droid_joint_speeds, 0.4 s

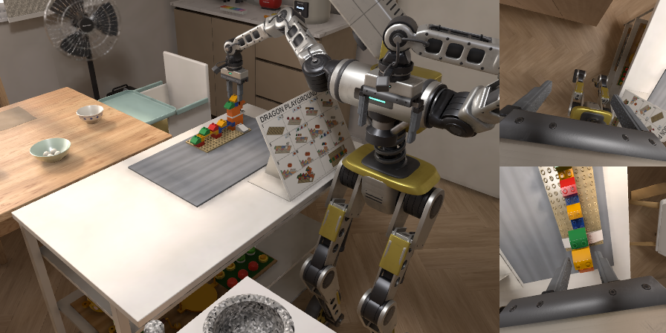R joints 59 128 -114 63 -45 60 -83, -76 -724 154, 0 0 -100, 2 -100 0, 44. L joints 144 42 -103 112 135 -98 69, 309 147 446, 0 0 -100, 0 -100 0, 110. Torso joints 409. Base. Camera 1195 583 924, -61 -59 -52, -69 72 -1

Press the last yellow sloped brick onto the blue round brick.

[-0.41, 0.16, 0.44, 0.30, 0.03, 0.09, 0.34, 0.60, 0.00, 0.00, 0.00, 0.00, 0.00, 0.00, 0.00, 0.00, 0.000, 0.000, 0.000, 0.000]
